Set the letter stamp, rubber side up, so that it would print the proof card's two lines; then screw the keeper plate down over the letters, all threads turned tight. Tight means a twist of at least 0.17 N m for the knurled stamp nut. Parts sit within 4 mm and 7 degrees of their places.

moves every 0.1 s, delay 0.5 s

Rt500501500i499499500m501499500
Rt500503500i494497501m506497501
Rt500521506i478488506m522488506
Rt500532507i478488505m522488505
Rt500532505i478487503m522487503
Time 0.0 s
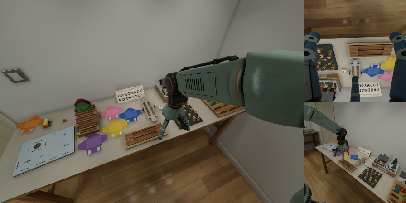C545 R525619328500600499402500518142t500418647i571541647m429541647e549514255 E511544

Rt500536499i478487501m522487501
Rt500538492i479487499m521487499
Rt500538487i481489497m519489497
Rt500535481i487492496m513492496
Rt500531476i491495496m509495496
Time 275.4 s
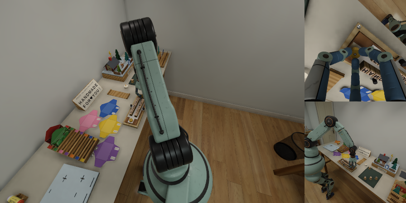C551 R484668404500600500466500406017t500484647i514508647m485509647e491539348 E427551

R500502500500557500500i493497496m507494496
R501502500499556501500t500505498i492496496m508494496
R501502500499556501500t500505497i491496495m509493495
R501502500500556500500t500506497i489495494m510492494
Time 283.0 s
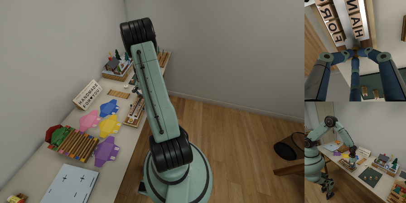C551 R483668405500600500466500594010t500488645i512507645m488507645e491539348 E427551

R500506500500537501500t500516491i479488486m520488486
R499506500500537501500i478488485m521487485
R499506500500537500500t500517490i477487484m522487484
R499506500500537500500t500518490i476487483m523486484
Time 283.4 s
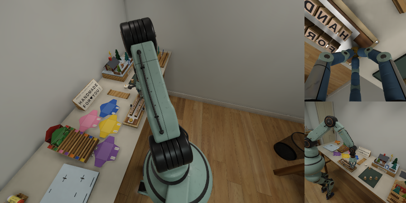C551 R483668405500600500519500598010t500489645i512507645m488507645e491539348 E427551

R500506500500537500500t500519489i475486482m524486482
R500506500500537501500
R499506500500537501500t500520488i474485480m526485481
R499506500500535500500t500521487i473485479m526484480
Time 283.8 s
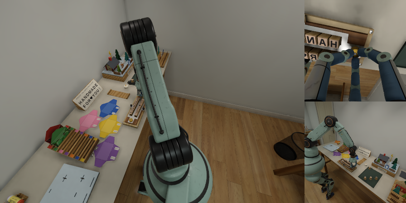C551 R483668405500600500567500574010t500489645i512507646m488507645e491539348 E427551

R499506500500523500500t500522486i472484478m527484478
Ri471484477m528483478
Rt500523485i470483476m529483477
Ri469483475m529482476
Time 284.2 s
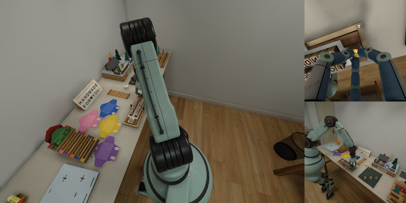C551 R483668405500600500596500528010t500489645i512507646m488507645e491539348 E427551

R500505500
R500502500t500517490i476487483m522486484
R499498500499497500500t500502497i492496495m507495495
R499498500500478500500t500492501i504503500m495502501
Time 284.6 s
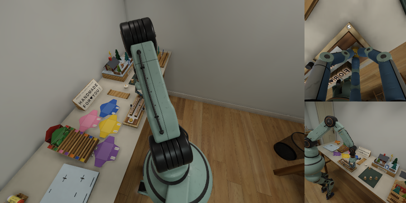C551 R483668405500600501600500503010t500489645i513507646m489507645e491539348 E427551

R500498500500457500500t500490501i506504501m493504501
R500498500500447500500t500490503i508505502m493505502
R500500500500446500500t500496501i504503501m496503501
R500500500500444500500i501501501
R500500500500444500500
R500500500500445500500
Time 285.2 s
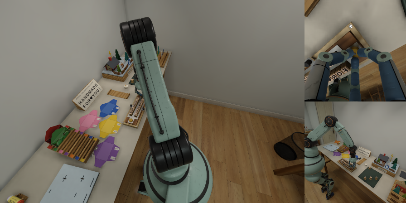C551 R483668404500600500597500526014t500485645i513507645m487507645e491539347 E427551

R500501500500445499500
R501501500500445499500
R500500500500444500500
R500500500500445500500
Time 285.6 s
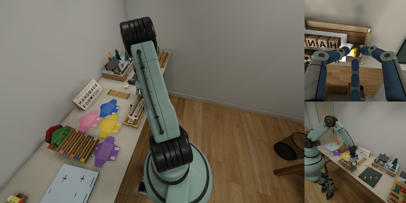C551 R483667404500600500547500588027t500479646i518511647m482511647e491539347 E427551

R500500500500449500500
R500500500500467500500
hold
hold
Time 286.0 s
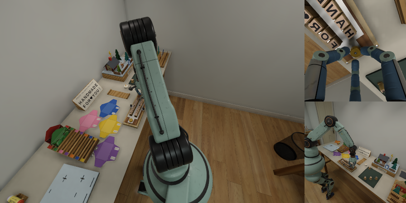C551 R484668404500600500466500594026t500479646i518511647m482511647e491539347 E427551

hold
R499502500t500510500i495497499m504497500
R499503500
R499503500t500505500i495497500m504497500
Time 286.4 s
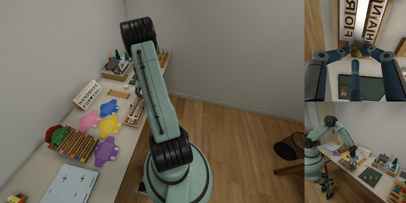C551 R483667404500600500419500559026t500479646i518511647m482511647e491539347 E427551

Rt500499500i496497500m505498500
Ri501500500m505498500
Rt500508497i494496496m507496496
R500502500m506497496
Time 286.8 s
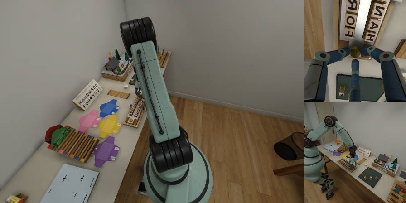C551 R483668404500600500419500559018t500485647i515509646m484509647e491539348 E427551

hold
Ri493496497m506497497
Rt500505497i492496496m507496496
Rt500506497i491495495m508495495
hold
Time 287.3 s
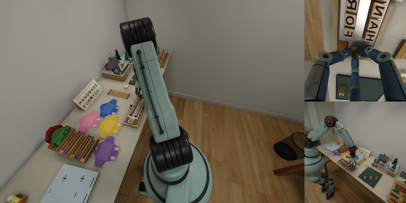C551 R483668405500600500419500559012t500486646i513507646m488507646e491539348 E427551

R500504500500502500500t500508496i489494494m510494494
R500506500500506500500t500509496i488493494m511493494
R500506500500516500500t500510496i487493493m512493493
R500506500500527500500t500511495i485492492m513492492
R499506500500533500500i484492491m513491491
R499506499500534500500t500512494i481493490m513489491
R498506499500534500500t500513493i480493489m513488490
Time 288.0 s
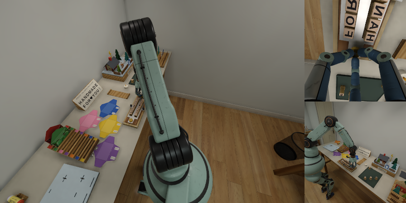C551 R483668405500600500421500561011t500488645i513507645m488507646e491539348 E427551

R498506500500535500500i479493489m514487490
R498506500500535501500t500514493i478492488m515487489
R498506500500535501500t500515492i476492487m516486488
R498506500500535500500t500516491i475492486m516485487
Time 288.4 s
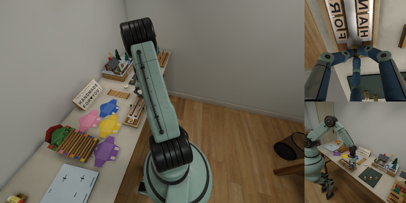C551 R483668405500600500450500586011t500489645i516504646m491510645e491539348 E427551

R497507501500535500500i473492485
R498507501500535500500t500517490i472493484m516482485
R498506501500535500500t500518490i471494483m517480485
R498506501500535500500t500518489i470494482m516478484
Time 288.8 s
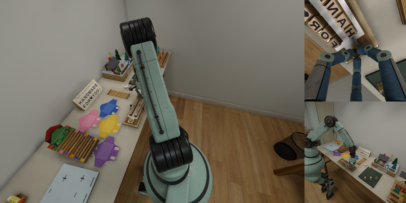C551 R483668405500600500497500600011t500489645i517503646m492511645e491539348 E427551

R499506502501532500500t500518489m516476484
R499505503501521500500t500518489i469495481m515475483
Rt500519489m515474483
R500505503t500519488i468496480m515473482
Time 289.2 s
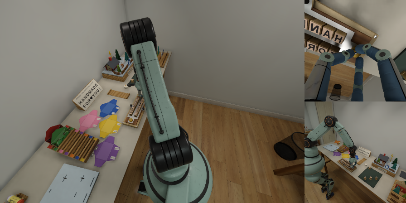C551 R483668404500600500545500589013t500490645i518498645m496516644e491539348 E427551

hold
R500504503t500520488i469494479m517474481
R500501503t500509494i477499487m509479489
R500497503t500488501i497510498m489491499
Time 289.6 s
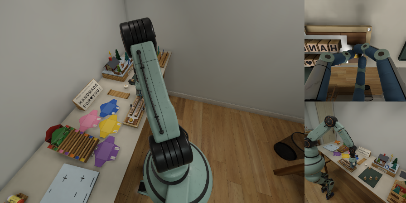C551 R483668404500600499574500567013t500491644i516495644m500518643e491539348 E427551

R500490502t500473503i515520502m472501503
R500484498t500472503i522524504m469504503
R503479489i519517504m476507504
R506475481t500493500i508508501m489503501
R507469474i502503500
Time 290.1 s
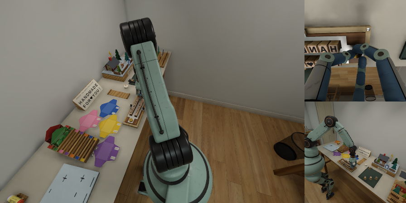C551 R483668404500600499574500567013t500491644i516494644m499518643e491539348 E427551

R508466470
R508467471
R507472475
R505479482
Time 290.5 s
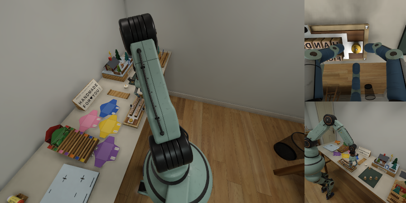C551 R484661401500600500574500567057t500463646i532517647m469519646e492532341 E427551

R503487488
R501494494
R500498499
hold
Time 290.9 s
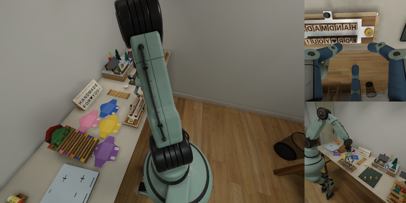C551 R487647390500600501575499567059t500462646i533519646m468519646e495520327 E427551

hold
hold
hold
hold
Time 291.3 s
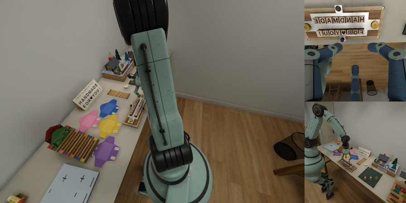C551 R488642385500600500575500567059t500462646i533519646m468519646e496517323 E427551

hold
hold
hold
hold
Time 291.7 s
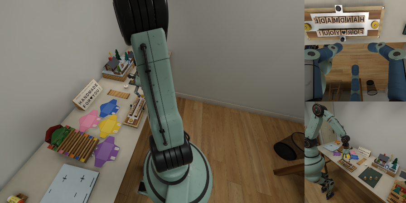C551 R488642385500600500575500567059t500462646i533519646m468519646e496518323 E427551

hold
hold
hold
hold
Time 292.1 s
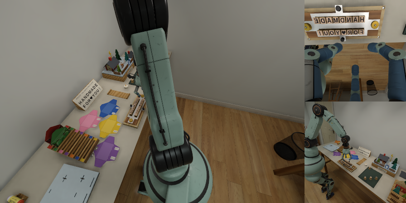C551 R488642385500600500575500567059t500462646i533519646m468519646e496518323 E427551

hold
hold
hold
hold
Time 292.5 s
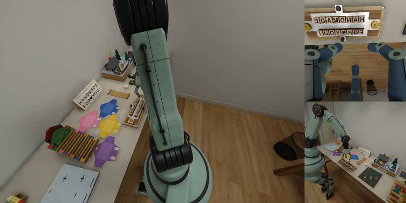C551 R488642385500600500575500567059t500462646i533519646m468519646e496518323 E427551

done
